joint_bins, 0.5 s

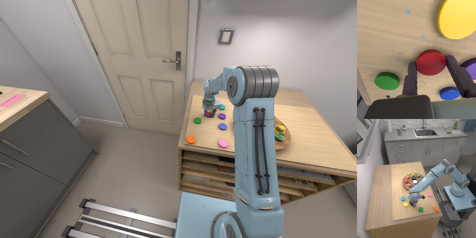R joints -13 40 1 90 -17 58 -26, 605 133 24, 0 -1 -100, 41 -91 1, 46. Torso joints 456. Base. Camera 19 199 583, 67 12 -73, 18 -98 0

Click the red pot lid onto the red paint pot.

133 121 128 126 125 139 119 129 128 128 128 128
